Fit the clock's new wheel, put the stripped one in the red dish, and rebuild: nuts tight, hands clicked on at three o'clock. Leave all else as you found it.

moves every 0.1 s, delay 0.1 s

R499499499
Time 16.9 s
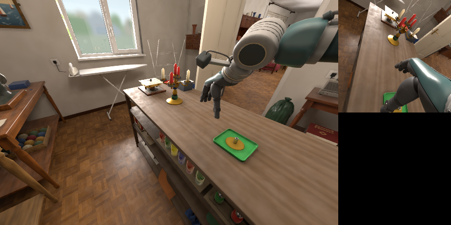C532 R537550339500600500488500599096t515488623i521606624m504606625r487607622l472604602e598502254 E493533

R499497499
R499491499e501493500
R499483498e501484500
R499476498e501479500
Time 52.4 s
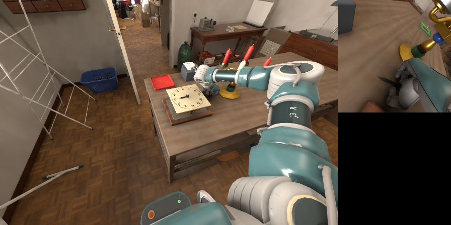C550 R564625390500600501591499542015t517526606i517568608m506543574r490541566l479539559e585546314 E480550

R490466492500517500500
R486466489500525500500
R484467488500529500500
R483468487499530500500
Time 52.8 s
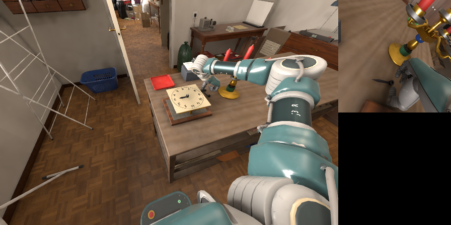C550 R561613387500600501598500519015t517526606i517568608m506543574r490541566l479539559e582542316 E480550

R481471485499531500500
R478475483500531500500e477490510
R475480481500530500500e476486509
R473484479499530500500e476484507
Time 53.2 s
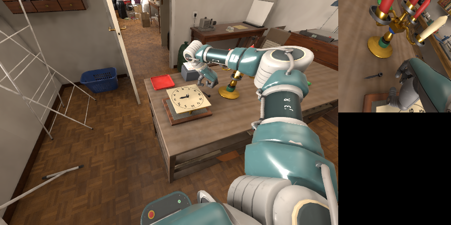C550 R553601382500600501597500475015t517526606i517568608m506543574r490541566l479539559e574539320 E480550

R471488478499530500500e478488506
R470490477500530500500e480489505
R470491477500530500500e483489503
R470492477500530500500e487492502
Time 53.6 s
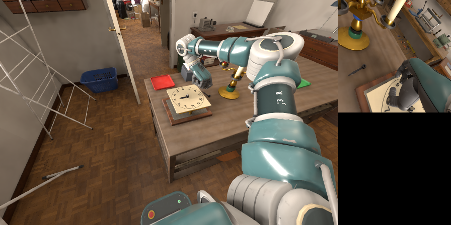C550 R541595373500600501577500437015t517526606i517568608m506543574r490541566l479539559e565532322 E480550

R470493477500530501500e493497502
R471496477499529501500e497501501
R476502482499523501500
R483507487500516501500
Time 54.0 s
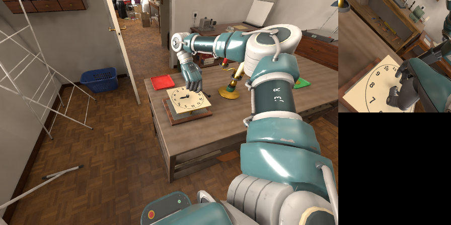C550 R527592363501600500540500408015t517526606i517568608m506543574r490541566l479539559e562530323 E480550

R491506492500509500500
hold
R499500499
hold
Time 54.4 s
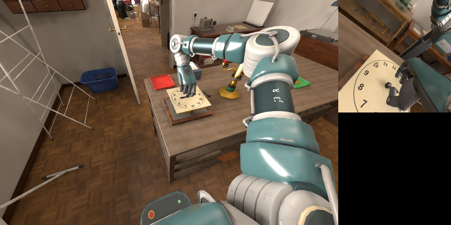C550 R524594361501600500529500404015t517526606i517568608m506543574r490541566l479539559e562531323 E480550

R500501499
R500505499500500501500
R501511500
R501513500
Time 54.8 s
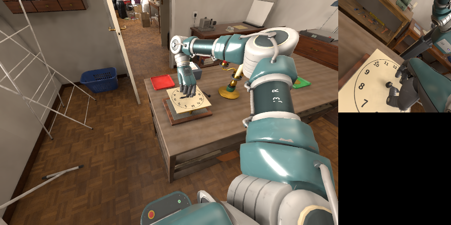C550 R524597361500600500529500404015t517526606i517568608m506543574r490541566l479539559e562532323 E480550

R500513499
R499512499
R499511499
R499507498
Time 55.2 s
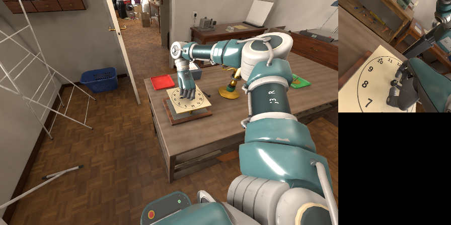C550 R524602362500600500529500404015t517526606i517568608m506543574r490541566l479539559e562534324 E480550

hold
hold
Rt500502500i500498501
Rt500505500i500496501
hold
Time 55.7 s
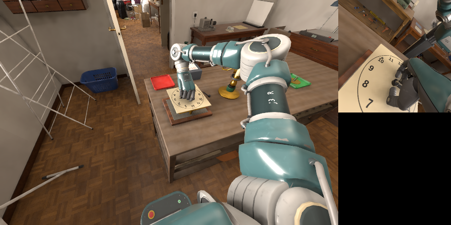C550 R524603361500600500529500404013t517526606i517567607m506543574r490541566l479539559e562535324 E480550

Ri500495500
Rt500502500i500495500
Rt500502500i500495500
Rt500502500i500496500
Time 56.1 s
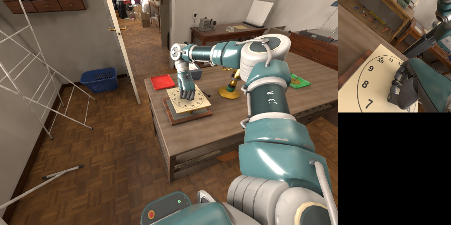C550 R524603361500600500529500404006t517531606i518561607m506543574r490541566l479539559e562535324 E480550

Rt500498500i500496500
Ri500496501
Rt501509496i501492496m500500499r500500499l500501499
Rt503520490i504484489m500500497r500500497l501500498
R499501500t504527484i506478482m500500497l501500497
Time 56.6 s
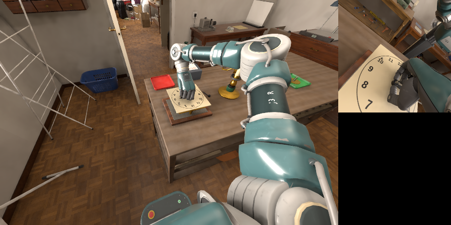C550 R524603361500600500529500404005t517531606i518558608m506543574r490541566l479539559e562535324 E480550

Rm500500497r500500497l501500497
Rt504526484i506476482m500500497r500500497
Rm500500497l500500498
Rt504525483i506475481m500500497r500500497l500500498
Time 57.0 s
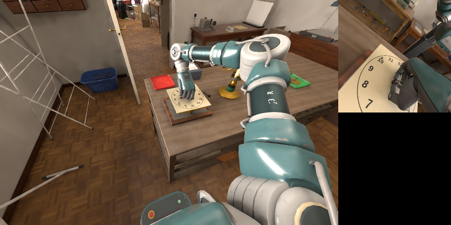C550 R524602362500600500529500404003t517533606i518559608m506543570r491540562l479539556e562535324 E480550

hold
Rm500500497r499500497l500501498
hold
hold
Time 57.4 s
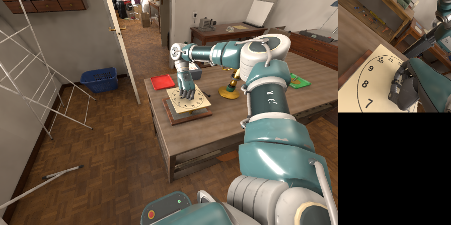C550 R524602362500600500529500404003t517534606i518559608m506543566r490540558l479540553e562535324 E480550

R500500499m500501498r500501499l500501499
R500498499
R500497499
R500496499i506475480m500501499r500501499l500501499
R500494499
R500493499
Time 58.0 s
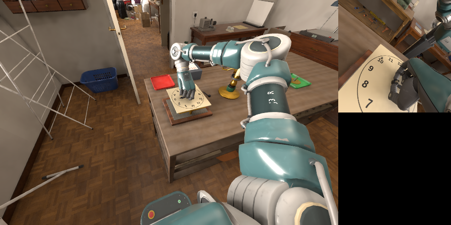C550 R524602361500600500529500404003t517534607i518559609m506545563r490542557l478541551e562534324 E480550

Ri506475479r500501499
hold
R500498498
hold
